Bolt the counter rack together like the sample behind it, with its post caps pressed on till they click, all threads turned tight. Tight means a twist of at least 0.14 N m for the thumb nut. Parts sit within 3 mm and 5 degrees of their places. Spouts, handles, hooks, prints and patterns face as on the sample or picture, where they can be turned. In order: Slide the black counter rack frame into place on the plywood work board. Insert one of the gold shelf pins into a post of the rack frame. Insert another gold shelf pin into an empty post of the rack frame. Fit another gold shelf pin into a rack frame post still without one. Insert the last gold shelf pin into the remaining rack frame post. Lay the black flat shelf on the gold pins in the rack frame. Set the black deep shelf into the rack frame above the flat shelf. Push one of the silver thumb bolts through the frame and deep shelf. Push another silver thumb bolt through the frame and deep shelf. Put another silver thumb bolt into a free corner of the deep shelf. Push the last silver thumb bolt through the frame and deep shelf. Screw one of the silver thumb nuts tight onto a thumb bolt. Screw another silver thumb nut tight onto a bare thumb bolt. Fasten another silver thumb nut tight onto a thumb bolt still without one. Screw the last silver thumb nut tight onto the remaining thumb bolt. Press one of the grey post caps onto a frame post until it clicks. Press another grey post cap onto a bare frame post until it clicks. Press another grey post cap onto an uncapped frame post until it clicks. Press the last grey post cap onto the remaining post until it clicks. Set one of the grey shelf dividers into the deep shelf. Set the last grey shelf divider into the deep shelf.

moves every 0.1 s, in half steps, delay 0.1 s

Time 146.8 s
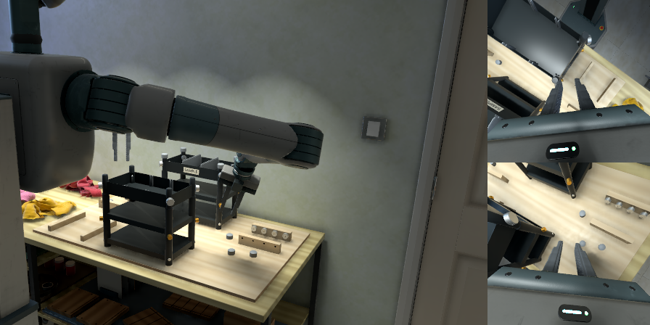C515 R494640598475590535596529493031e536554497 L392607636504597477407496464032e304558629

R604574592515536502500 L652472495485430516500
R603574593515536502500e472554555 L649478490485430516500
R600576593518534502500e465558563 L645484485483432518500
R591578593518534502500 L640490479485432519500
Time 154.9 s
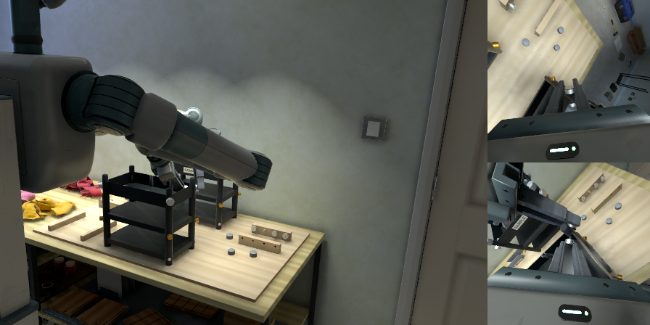C515 R452623606530576558530550419019e508581535 L466623609517587454530451418022e372566617

R497498500
hold
hold
L496498498500500500510
L496498498500500500507
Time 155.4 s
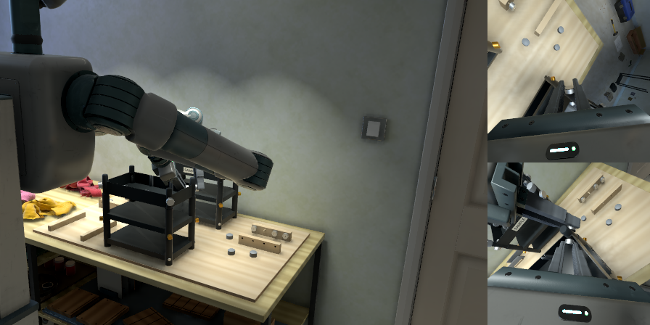C515 R452623606530576558530550419019e509581534 L466623609517587453530451418022e372566617

hold
hold
L497494497
L499490493
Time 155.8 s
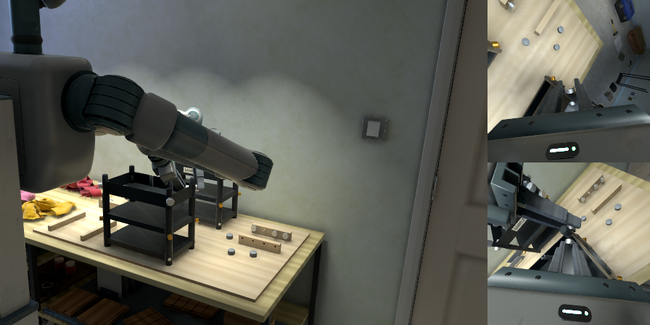C515 R452623606530576558530550419019e509581534 L466623609517587453530451418029e372566617

L501504483
L506534471
L509562459501500499500
L512576454503500500500
